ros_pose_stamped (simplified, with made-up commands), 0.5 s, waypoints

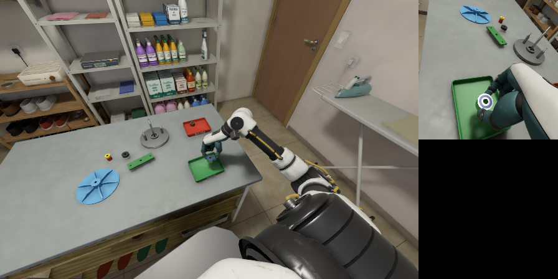R 399 -275 928, -21 21 -96, 71 71 0, 12, tips 15 27 124, 15 64 125, 7 45 63, -10 43 56, -22 42 51. Base. Head -33 45. Camera 73 -50 1460, 57 -38 -72, -54 -84 1
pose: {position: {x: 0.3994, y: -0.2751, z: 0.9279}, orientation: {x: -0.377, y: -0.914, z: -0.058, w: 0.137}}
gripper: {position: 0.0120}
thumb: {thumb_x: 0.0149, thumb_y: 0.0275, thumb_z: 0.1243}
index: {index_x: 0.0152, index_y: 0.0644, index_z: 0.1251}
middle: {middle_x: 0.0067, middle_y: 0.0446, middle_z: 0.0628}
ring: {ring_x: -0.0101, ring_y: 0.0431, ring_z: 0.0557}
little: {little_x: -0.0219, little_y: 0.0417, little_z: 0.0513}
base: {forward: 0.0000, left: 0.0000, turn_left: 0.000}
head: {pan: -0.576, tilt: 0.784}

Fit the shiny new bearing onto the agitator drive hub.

pose: {position: {x: 0.3995, y: -0.2752, z: 0.9280}, orientation: {x: -0.377, y: -0.914, z: -0.057, w: 0.138}}
gripper: {position: 0.0000}
thumb: {thumb_x: 0.0168, thumb_y: 0.0442, thumb_z: 0.1196}
index: {index_x: 0.0177, index_y: 0.0484, index_z: 0.1201}
middle: {middle_x: 0.0067, middle_y: 0.0441, middle_z: 0.0631}
ring: {ring_x: -0.0103, ring_y: 0.0435, ring_z: 0.0554}
little: {little_x: -0.0213, little_y: 0.0410, little_z: 0.0514}
base: {forward: -0.0001, left: 0.0000, turn_left: 0.196}
